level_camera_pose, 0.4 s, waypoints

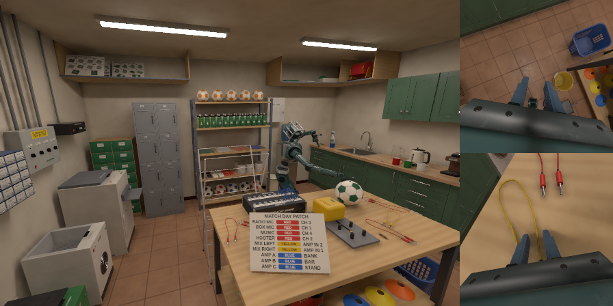R 1218 844 1740, 51 74 -44, -67 2 -74, 28. L 1224 545 2604, 41 90 -14, -31 0 -95, 32. Base. Camera 862, 0 23 97, 100 1 0
R805711685551574456433502426028 L806636901541590486469500405032 B500500500

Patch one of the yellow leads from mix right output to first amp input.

R805712685
